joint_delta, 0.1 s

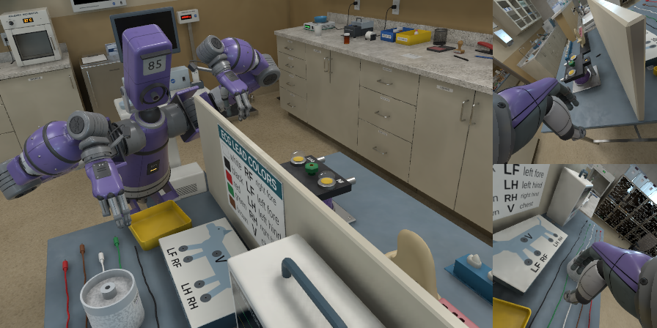R joints 144 64 -76 104 -104 97 -128, 540 -314 168, -1 1 -100, 96 -28 -1, 44, tips 15 17 124, 23 77 125, 6 77 125, -10 40 66. L joints 161 56 -69 127 102 -109 77, 377 173 227, 0 0 -100, -100 -8 0, 45, tips 15 -17 125, 23 -77 125, 6 -77 125, -10 -40 66. Torso joints 295. Base. Camera 1343 -547 679, -70 54 -47, 65 76 -10

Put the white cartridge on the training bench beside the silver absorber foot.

R473481487411455456459500i500500501m500500500r500500500 L500500500500500500500499t500500500i500500500m500500500r500500500 B500500500
